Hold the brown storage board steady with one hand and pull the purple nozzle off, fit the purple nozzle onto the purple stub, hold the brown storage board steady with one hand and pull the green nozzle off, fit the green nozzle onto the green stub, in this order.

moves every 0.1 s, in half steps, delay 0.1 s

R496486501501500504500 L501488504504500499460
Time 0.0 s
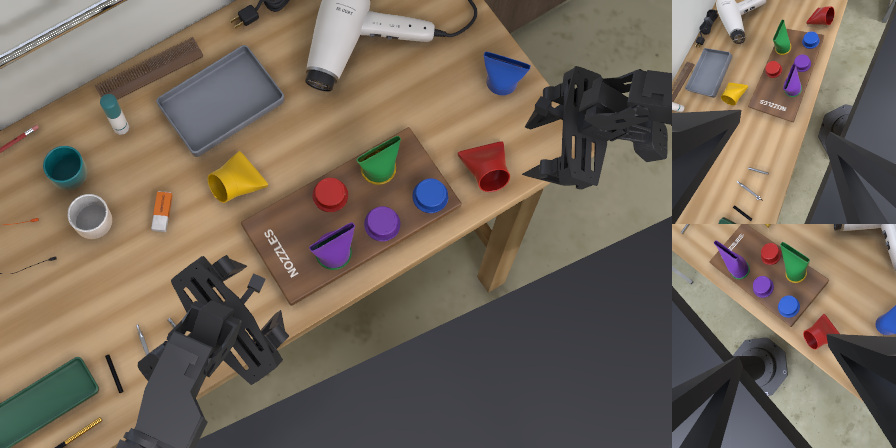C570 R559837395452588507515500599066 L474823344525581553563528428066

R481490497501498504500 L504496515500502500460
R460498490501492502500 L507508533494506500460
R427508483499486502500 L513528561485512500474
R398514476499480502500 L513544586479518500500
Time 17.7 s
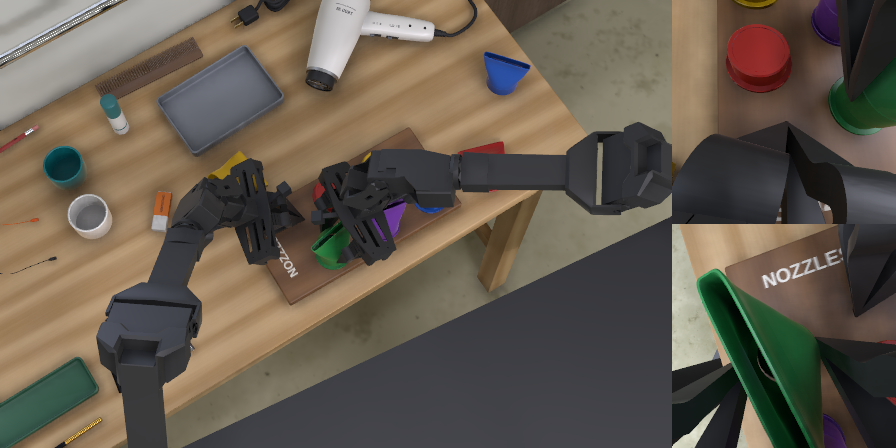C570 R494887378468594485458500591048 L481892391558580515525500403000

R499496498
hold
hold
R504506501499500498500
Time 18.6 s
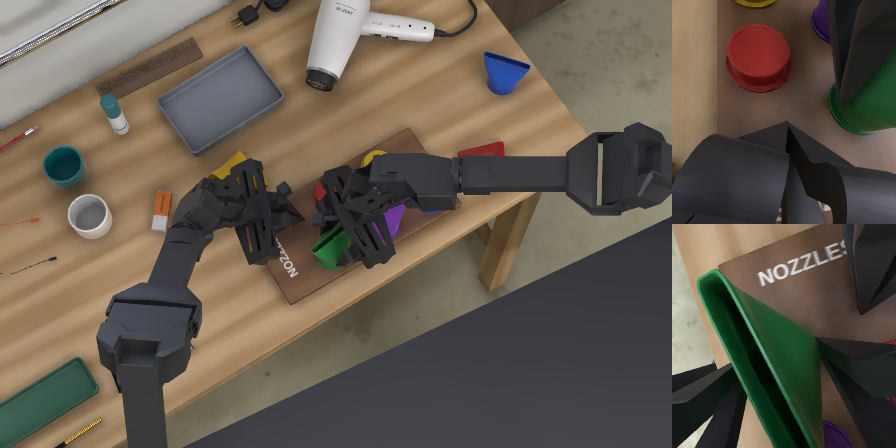C570 R494890378467593486460500592048 L481892391558580515525500403000

R518518497502512493500
R506490498502508499500
R495466497501504504500
R489450497500502508500
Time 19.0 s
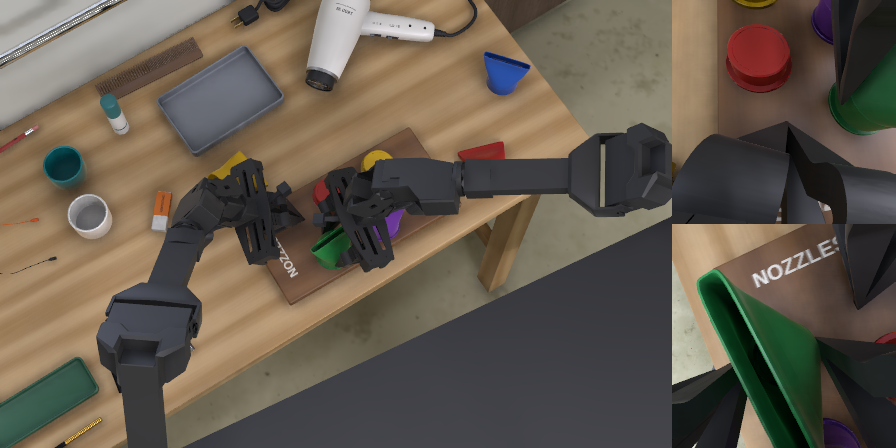C570 R494890378465593489466499594048 L481892391558580515525500403000

R495470497499502504500
R499492496500500500500
R501498496
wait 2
R509506495501500496500
R517516495500496492500
R529542498500486485500
R537566500499480482500
R541570497500494479500
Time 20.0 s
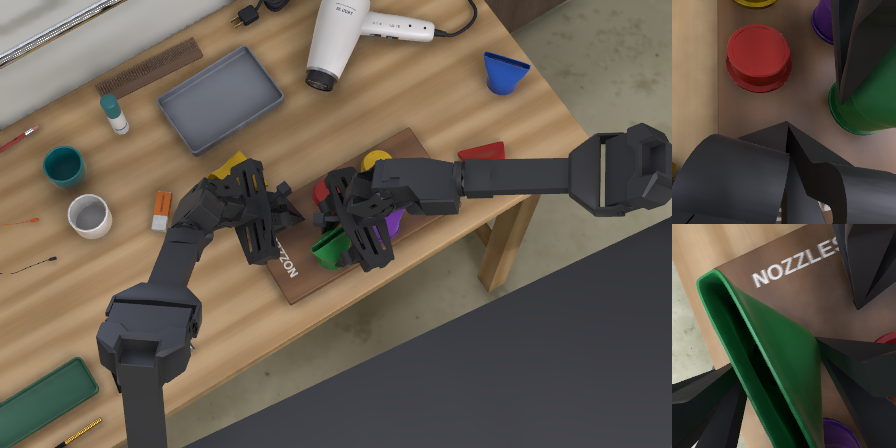C570 R494890378465593489466499594048 L481892391558580515525500403000

R543570497500512479500
R541564497500504479500
R539564500500488479500
R541562497500490479500
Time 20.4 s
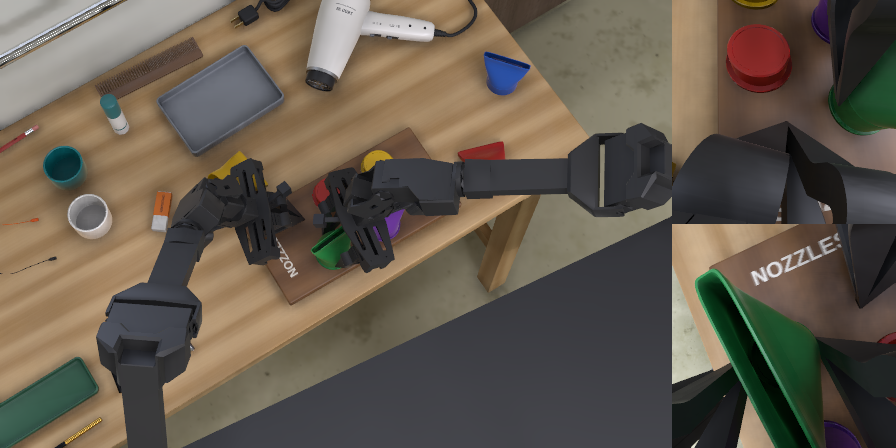C570 R494891378466593488466499594048 L481892391558580515525500403000

R540554493501500481500
R523528494503506489500
R507496494501508498500
R492466494501504504500
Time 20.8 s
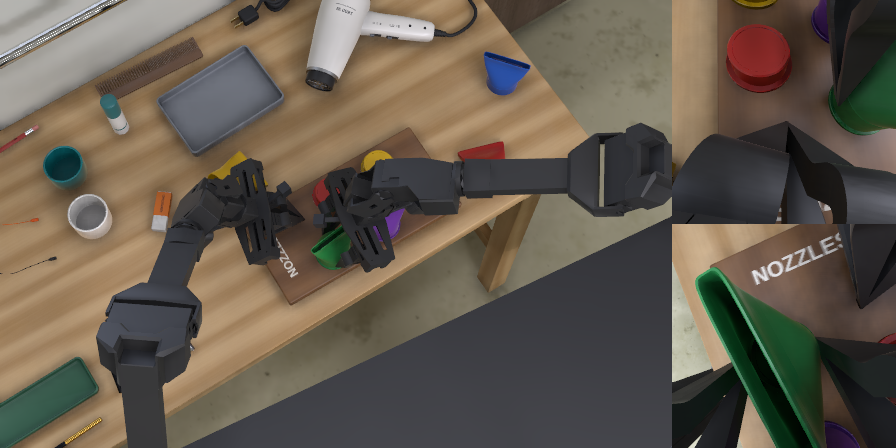C570 R494891378466593488465499594048 L481892391558580515525500403000

R484446494500502508500
R488464495500502506500
R495486495501502502500
R496492495
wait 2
R496492495501500502518
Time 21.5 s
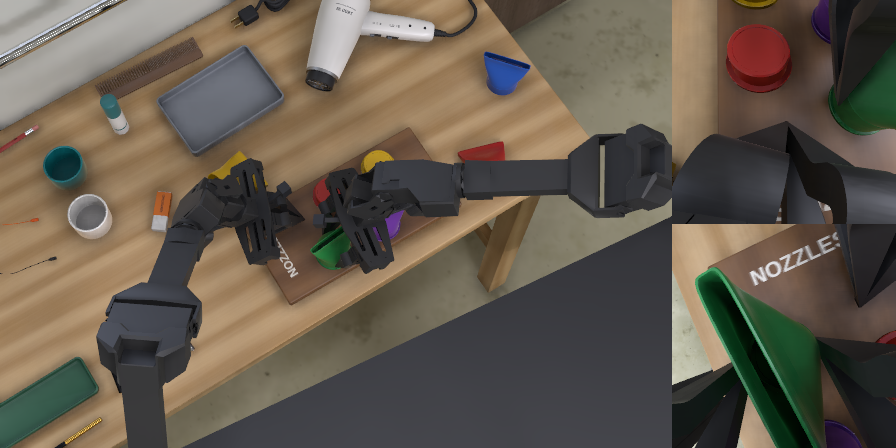C570 R494891378466593489467498594048 L481892391558580515525500403000

hold
hold
hold
R492478494499500504500 L491546474
R484438496500500508500 L495532481493502504500
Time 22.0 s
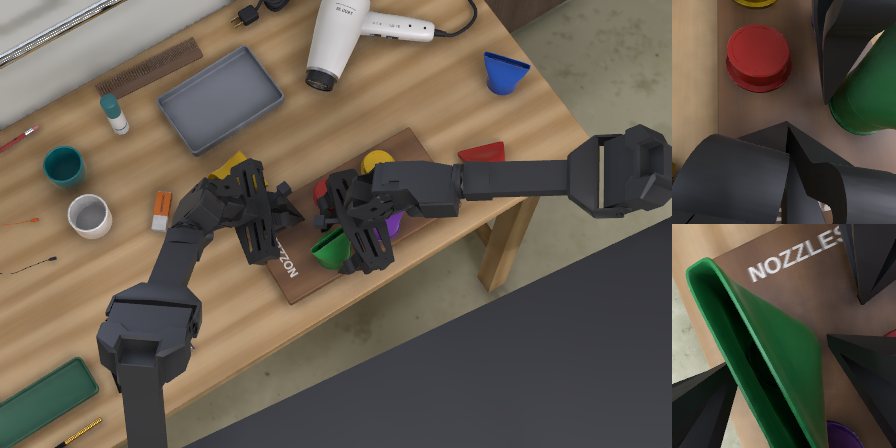C570 R494892378466594490467498594066 L481892391558580515525500403000

R476392496500500515500 L497512490497502503500
R474352495500500516500 L501474502502502499500
R478318496500500521500 L499434511506502498500
R491306498498500521500 L497398511508500498500
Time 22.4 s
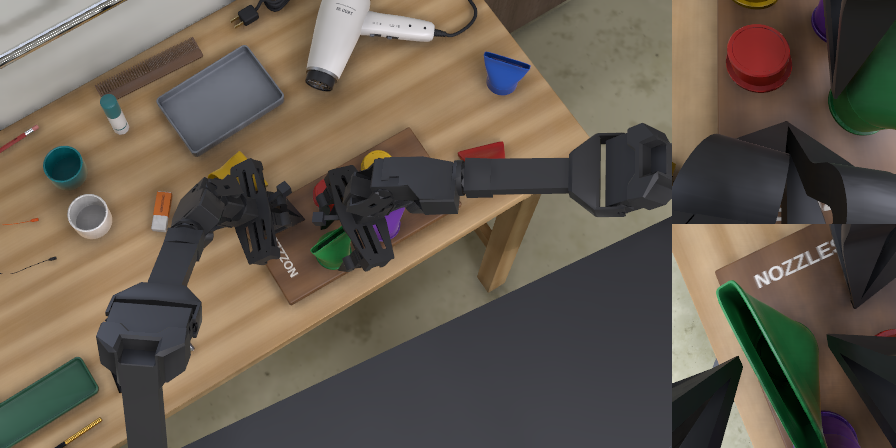C570 R494886378466594489467499594066 L481892391558580514525499403000

R507316502496500524500 L493366512511498495500
R526338503492500531500 L489352499513498488500
R543366505490500538500 L485358475513498480500
R552388507487500545500 L480366451513498472500
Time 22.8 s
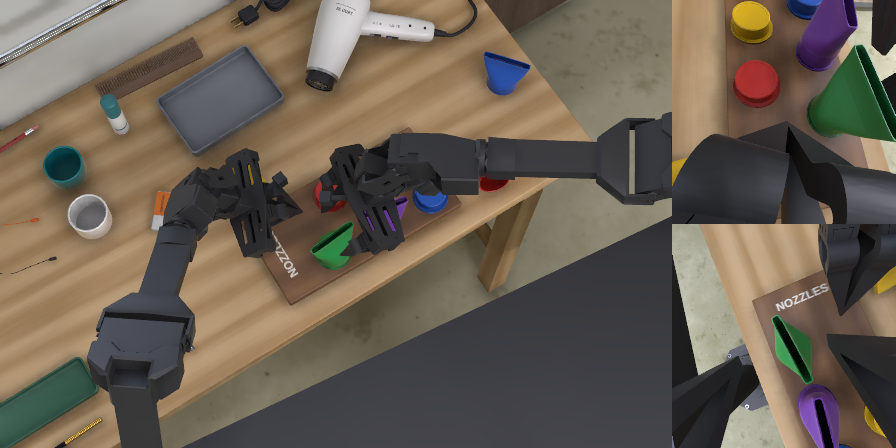C570 R495867377460591487466498594066 L481880390559579514524499403000

R555402506486502547500 L479374439513498465500
R555412504488502547500 L481380437513498463500
R551416505487502545500 L482386441513498465500
R544424502490502538500 L486398448512498470500
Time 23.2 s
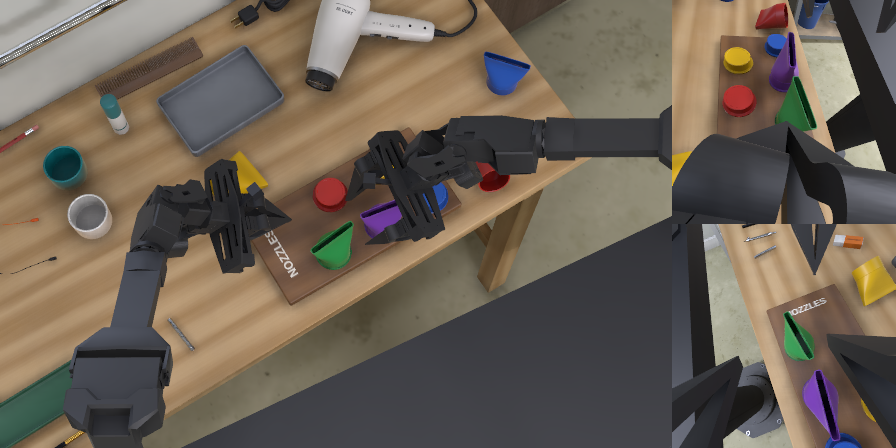C570 R504857377443580481465498594066 L479863381571568517524499403000

R536430505491504534500 L489412459510498476500
L493436473508498483500
R512452505 L496456486
hold
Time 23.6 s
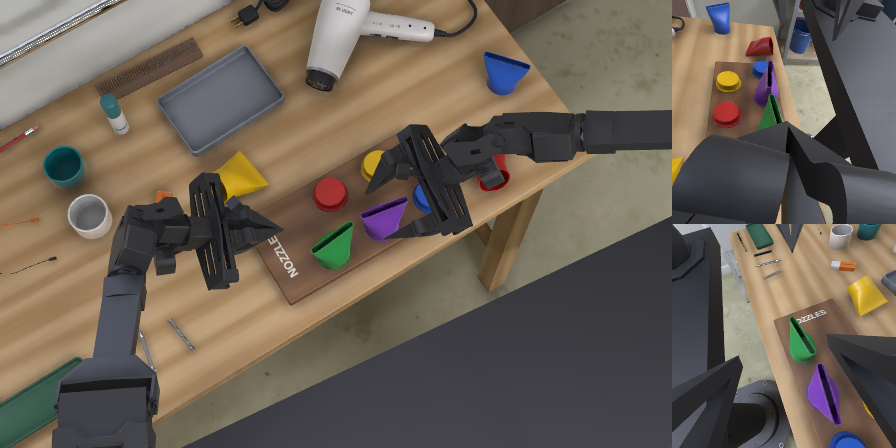C570 R511851377432569477465497594066 L477852374580557519525499403000

hold
L499476502508498498540
L497476503508498498540
L497478503506498498540
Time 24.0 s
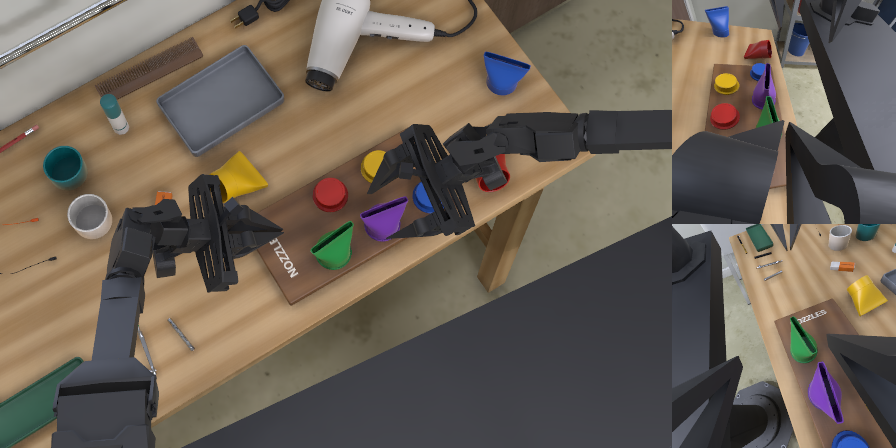C570 R511851377431569477466498594066 L477851373580556519525498403003

L497478503506498498532
hold
hold
hold
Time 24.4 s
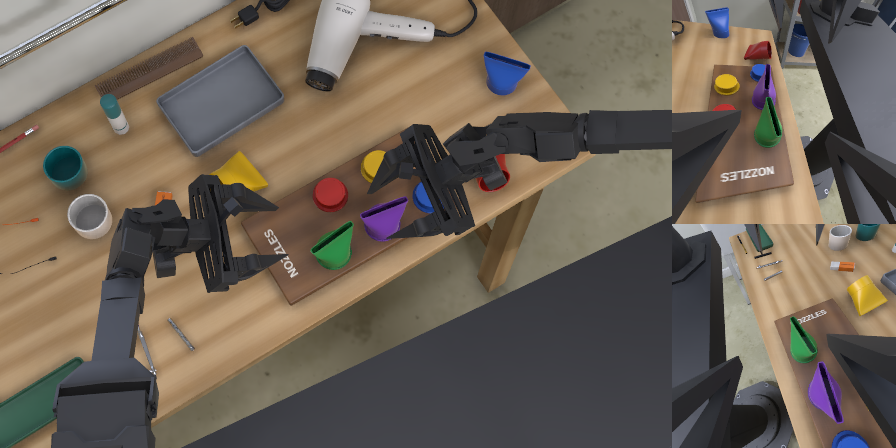C570 R511851377431569477466498594066 L477851373580556520525499403066

hold
hold
hold
hold
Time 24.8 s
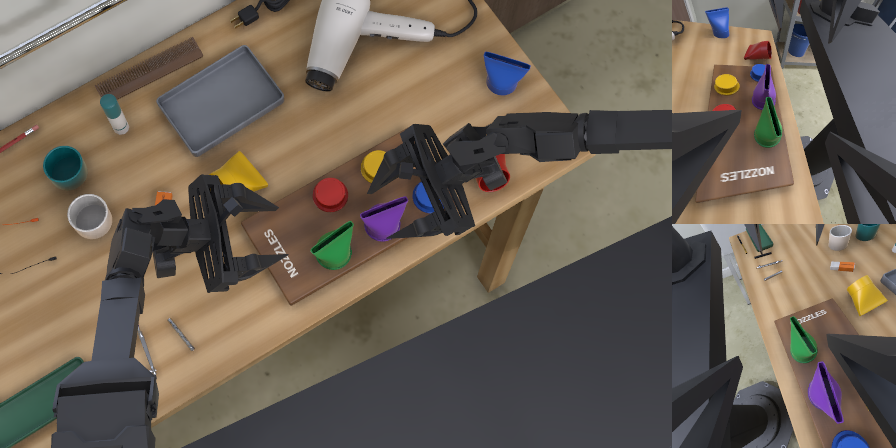C570 R511851377431569477466498594066 L477851373580556520525499403066

hold
hold
hold
hold
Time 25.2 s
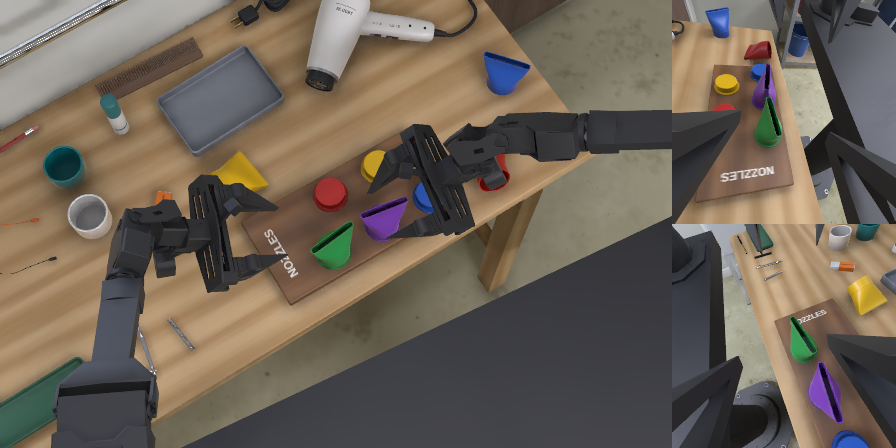C570 R511851377431569477466498594066 L477851373580556520525499403066

done
